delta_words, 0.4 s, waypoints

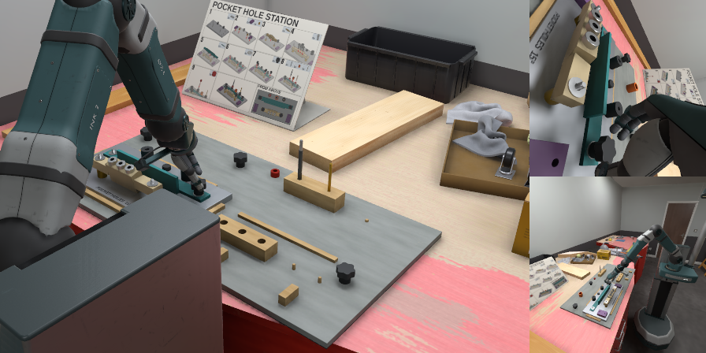R -138 701 1200, 38 92 11, -26 -1 96, 44, tips 15 17 124, 24 76 126, 7 77 126. Base. Camera 779, 1 50 87, 100 -1 0

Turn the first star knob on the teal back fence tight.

R down 9 tipaway 0 open 1t500500500i500500500m500500500 B500500500
